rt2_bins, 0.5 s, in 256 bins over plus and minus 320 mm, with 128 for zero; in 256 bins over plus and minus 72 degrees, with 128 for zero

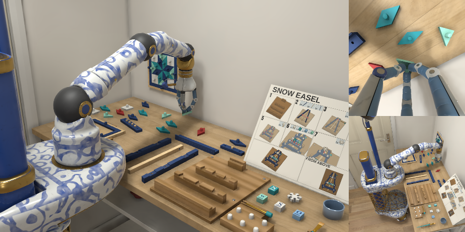R 685 125 77, 1 0 -100, 90 44 1, 8, tips 0 -12 146, 10 6 146, -11 6 146. Base. Camera -516 -963 696, 67 64 -37, 69 -72 0

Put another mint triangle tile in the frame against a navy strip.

0 78 151 139 128 128 130 255 128 128 128 128 128 128 128 128 128 128 128 128
